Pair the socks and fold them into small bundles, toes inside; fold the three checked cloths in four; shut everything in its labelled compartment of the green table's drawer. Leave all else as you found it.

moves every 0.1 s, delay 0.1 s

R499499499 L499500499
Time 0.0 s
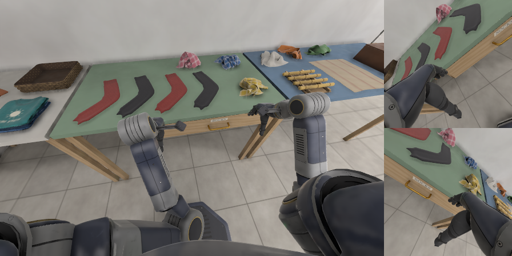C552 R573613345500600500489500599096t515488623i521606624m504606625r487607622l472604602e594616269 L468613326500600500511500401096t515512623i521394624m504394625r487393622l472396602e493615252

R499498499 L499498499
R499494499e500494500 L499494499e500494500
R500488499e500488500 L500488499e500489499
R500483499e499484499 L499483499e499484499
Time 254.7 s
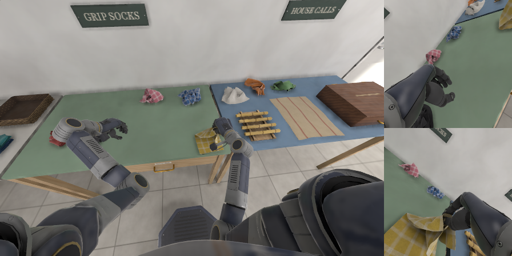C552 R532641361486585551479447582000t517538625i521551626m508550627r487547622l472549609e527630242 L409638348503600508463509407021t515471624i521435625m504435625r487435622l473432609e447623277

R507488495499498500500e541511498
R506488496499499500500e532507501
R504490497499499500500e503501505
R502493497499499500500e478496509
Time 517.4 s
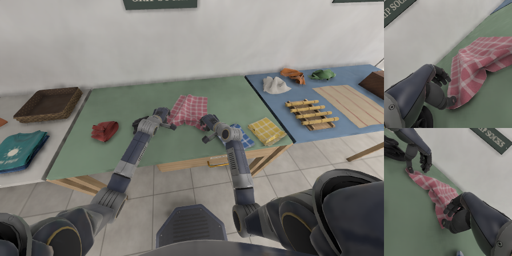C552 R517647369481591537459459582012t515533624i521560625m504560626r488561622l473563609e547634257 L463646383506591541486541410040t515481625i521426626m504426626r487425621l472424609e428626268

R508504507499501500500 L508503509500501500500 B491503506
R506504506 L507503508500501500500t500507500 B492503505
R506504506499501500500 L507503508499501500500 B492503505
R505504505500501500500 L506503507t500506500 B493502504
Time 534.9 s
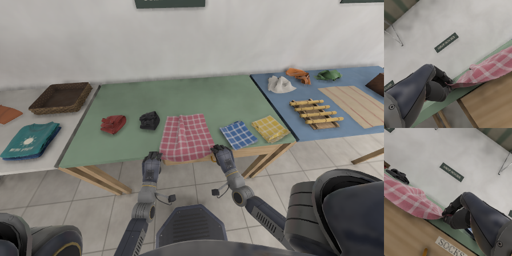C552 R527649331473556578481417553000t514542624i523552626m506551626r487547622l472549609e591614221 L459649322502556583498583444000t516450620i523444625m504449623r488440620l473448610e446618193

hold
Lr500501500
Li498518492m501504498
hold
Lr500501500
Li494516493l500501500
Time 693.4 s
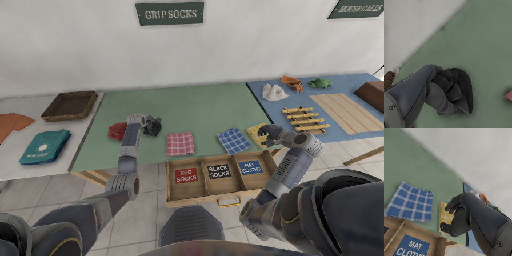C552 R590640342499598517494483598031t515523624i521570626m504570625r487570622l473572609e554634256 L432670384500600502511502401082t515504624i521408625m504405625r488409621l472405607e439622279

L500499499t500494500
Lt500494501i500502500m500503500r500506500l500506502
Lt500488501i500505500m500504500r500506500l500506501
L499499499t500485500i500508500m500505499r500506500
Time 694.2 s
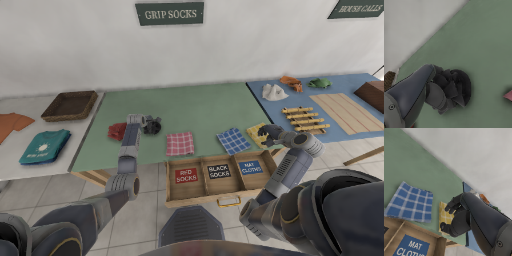C552 R590640342499598517494483598031t515523624i521570626m504570625r487570622l473572609e554634256 L432670383500600501511501401056t515487625i520417625m504415625r488417621l472416609e439622279

Lt500499500m500503500r500505500l500504500
Lm500502500l500503500
Lr499503500
Lm500502500l500502500
Lr500502500
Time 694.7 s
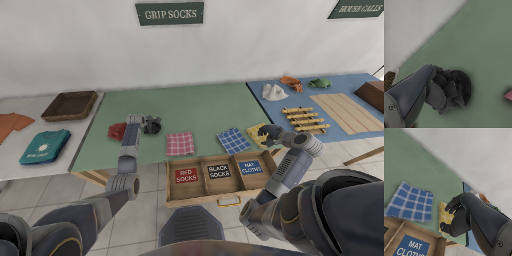C552 R590640342499598517494483598031t515523624i521570626m504570625r487570622l473572609e554634257 L432670383500600501511501401052t516487625i520420625m504420625r487425622l472423609e439622279

Li501501500
Ll500501500
Lr500501500
Li500501500
Lt500497499i500502500m500501500r500501500
Lt500492499i500505500m500503500
Lt500487498i500507499m500504499r500501500l500501500
Lt500486498i500508499m500505500r500502500l500502500
Lt500488498i500508499m500505500r500504500l500504500
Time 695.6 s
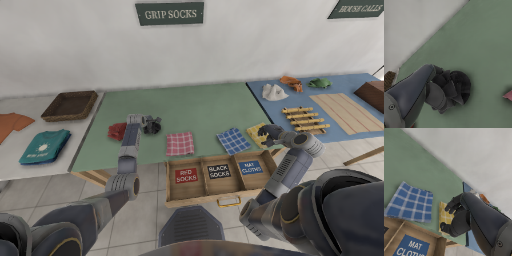C552 R590640342499598517494483598031t515523624i521570626m504570625r487570622l473572609e554634256 L432670383500600501511501401041t516481624i521425625m504424625r488426622l472425609e439622279

Lt500491499i500507500m500505500r500505500l500504500
Lt500493499i500506499m500505499r500505500l500505500
L500499499t500493499i500506499m500505499r500505500l500505500
Lt500494499i500506499m500505500r500505500l501504500
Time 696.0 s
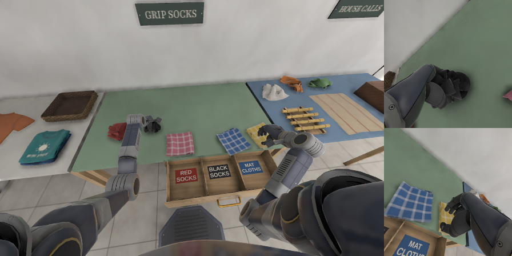C552 R590640342499598517494483598031t515523624i521570626m504570625r487570622l473572609e554634256 L432670383500600502511501401024t516470623i521432625m504430624r488431622l472429609e439622279

Lt500494499l501503500
Lt500494499i500505500m500504500r500504500l500503500
Lt500493498i499505499m500504499l500503500
Lt500492498i499506499m500504499r500503500l500503500
Lm500504499r500503500l500503500
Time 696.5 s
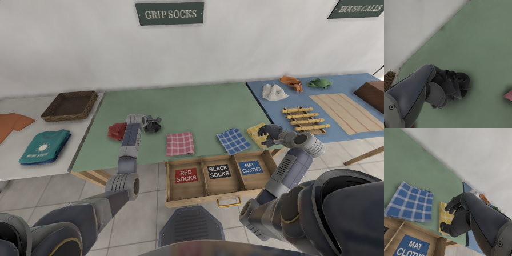C552 R590640342499598517494483598031t515523624i521570626m504570625r487570622l473572609e554634256 L432670383500600502511502401017t516467623i521436625m504435624r487437622l472435609e439622279

Li500506499
Lt500492498m500503500r500503500
Lt500493499l500501500
Lt500494499i500505499
Lt500496499i500504499r500503499l500502500
Lt499498500i500503500m500502500
L500498499t499499500i500502500
L500496498t499499500
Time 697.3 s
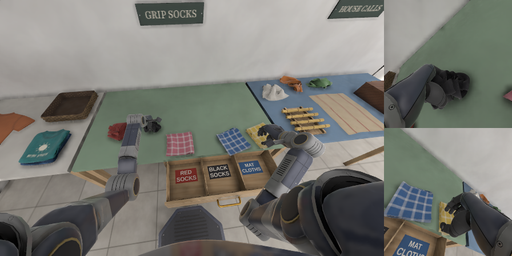C552 R590640342499598517494483598031t515523624i521570626m504570625r487570622l473572609e554634256 L432670383500600502511502401017t516469624i521437625m504437625r487440622l472439609e439622279

L501493498r500502500l501501500
L501491498501501500500t499498500
L501489498t499498500
L500489498t499498500i500501500l500501500
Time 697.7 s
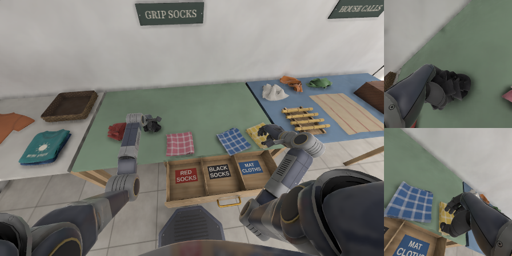C552 R590640342499598517494483598031t515523624i521570626m504570625r487570622l473572609e554634256 L433667383500600502511502401019t516471624i521437626m504437625r487441622l473440609e439622278

L500489498r500502500
L501489498501500500500i500502500
L501489497l500501500
L501490497500501500500
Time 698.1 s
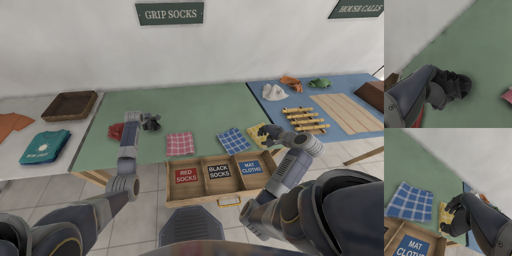C552 R590640342499598517494483598031t515523624i521570626m504570625r487570622l473572609e554634256 L433663383500600503511503401020t516472625i521436626m504437625r487442622l472441609e439622278

L501491498500501500500m500502500
L500493499
L500495499
Lr501502499l500501500
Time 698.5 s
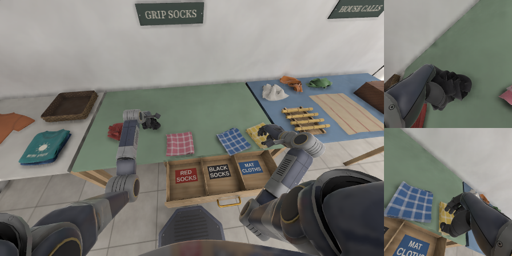C552 R590640342499598517494483598031t515523624i521570626m504570625r487570622l473572609e554634256 L433659382500600503510503401020t516472625i521437626m504438626r487443622l472442609e439622278

Li500502499
hold
hold
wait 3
L503497495501501500500
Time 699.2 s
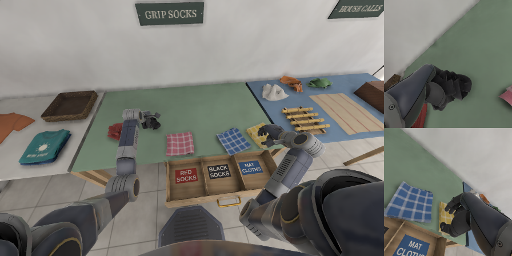C552 R590640342499598517494483598031t515523624i521570626m504570625r487570622l473572609e554634256 L433659382500600503510503401019t516472625i521437625m504438626r488443622l472442610e439622278

L507493491
L511489488501502500500
L514487486501502500500
L517487484501502500500
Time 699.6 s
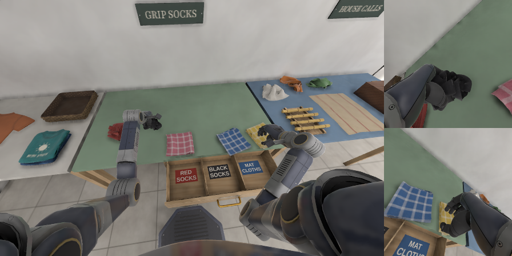C552 R590640342499598517494483598031t515523624i521570626m504570625r487570622l473572609e554634256 L437655378500600504508504400019t516472625i521437625m504439626r488443622l472442610e440624275

L518487484501503500500
L519489483501503500500
L519491482501502500500
L520493482500502500500
